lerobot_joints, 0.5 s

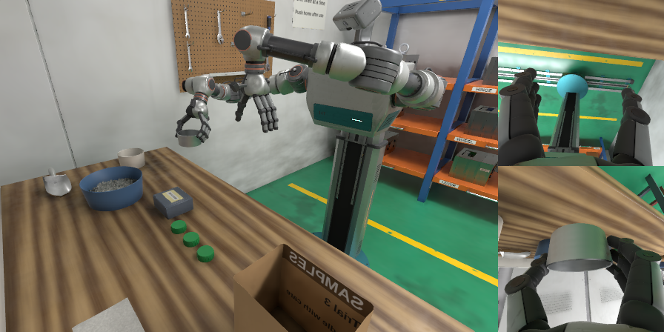R joints 43 68 -33 99 -98 64 81, 611 -379 154, 56 32 -76, -50 87 0, 88, tips 0 -56 145, 23 46 147, 0 50 146, -23 47 147. L joints 103 0 -85 60 -81 101 -28, 553 -76 262, 0 0 -100, 0 -100 0, 126, tips 0 76 145, 23 -74 147, 0 -74 147, -23 -74 147. Torso joints 688. Base. Camera 1128 515 481, -62 -66 -42, -73 68 1
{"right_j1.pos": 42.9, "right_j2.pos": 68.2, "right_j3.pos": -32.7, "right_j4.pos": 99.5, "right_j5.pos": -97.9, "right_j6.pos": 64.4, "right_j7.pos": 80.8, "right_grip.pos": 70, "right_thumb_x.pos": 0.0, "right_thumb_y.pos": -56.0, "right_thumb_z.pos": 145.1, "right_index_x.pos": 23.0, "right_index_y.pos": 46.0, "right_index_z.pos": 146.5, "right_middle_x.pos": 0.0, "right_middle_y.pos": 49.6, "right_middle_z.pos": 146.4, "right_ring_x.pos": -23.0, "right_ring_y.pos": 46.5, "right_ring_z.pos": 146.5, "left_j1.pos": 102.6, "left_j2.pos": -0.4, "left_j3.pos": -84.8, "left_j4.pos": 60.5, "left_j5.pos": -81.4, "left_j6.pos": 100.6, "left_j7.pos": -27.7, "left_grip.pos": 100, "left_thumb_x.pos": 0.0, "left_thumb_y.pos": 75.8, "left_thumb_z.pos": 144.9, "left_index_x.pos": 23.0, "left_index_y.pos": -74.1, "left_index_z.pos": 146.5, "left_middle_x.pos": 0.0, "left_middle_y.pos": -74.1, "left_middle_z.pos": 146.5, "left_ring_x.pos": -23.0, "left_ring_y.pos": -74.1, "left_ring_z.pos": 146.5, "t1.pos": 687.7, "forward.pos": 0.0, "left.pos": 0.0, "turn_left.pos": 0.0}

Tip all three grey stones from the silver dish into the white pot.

{"right_j1.pos": 43.2, "right_j2.pos": 67.9, "right_j3.pos": -32.8, "right_j4.pos": 99.4, "right_j5.pos": -98.2, "right_j6.pos": 64.7, "right_j7.pos": 81.0, "right_grip.pos": 58, "right_thumb_x.pos": 0.0, "right_thumb_y.pos": -41.8, "right_thumb_z.pos": 145.6, "right_index_x.pos": 23.0, "right_index_y.pos": 38.2, "right_index_z.pos": 146.4, "right_middle_x.pos": 0.0, "right_middle_y.pos": 38.4, "right_middle_z.pos": 146.3, "right_ring_x.pos": -23.0, "right_ring_y.pos": 38.6, "right_ring_z.pos": 146.4, "left_j1.pos": 102.5, "left_j2.pos": -0.2, "left_j3.pos": -84.8, "left_j4.pos": 60.5, "left_j5.pos": -81.4, "left_j6.pos": 100.6, "left_j7.pos": -27.9, "left_grip.pos": 100, "left_thumb_x.pos": 0.0, "left_thumb_y.pos": 75.8, "left_thumb_z.pos": 144.9, "left_index_x.pos": 23.0, "left_index_y.pos": -74.1, "left_index_z.pos": 146.5, "left_middle_x.pos": 0.0, "left_middle_y.pos": -74.1, "left_middle_z.pos": 146.5, "left_ring_x.pos": -23.0, "left_ring_y.pos": -74.1, "left_ring_z.pos": 146.5, "t1.pos": 687.7, "forward.pos": -3.7, "left.pos": -116.5, "turn_left.pos": 0.0}
